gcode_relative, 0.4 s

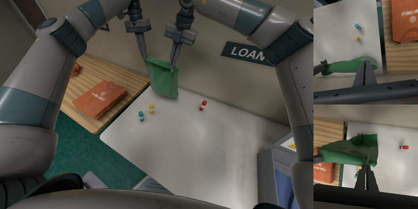R 669 -9 363, 6 14 -99, -39 -91 -15, 5. L 743 160 365, -6 -14 -99, 40 90 -15, 4. Base. Head 7 49. Camera 135 10 640, 65 8 -76, 12 -99 0

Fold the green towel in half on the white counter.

T1 G91 G1 X-0.7 Y-1.1 Z4.0 A0.0 B0.0 C0.0 S0.0
T2 G91 G1 X0.1 Y-1.3 Z3.4 A0.0 B0.0 C0.0 S0.0
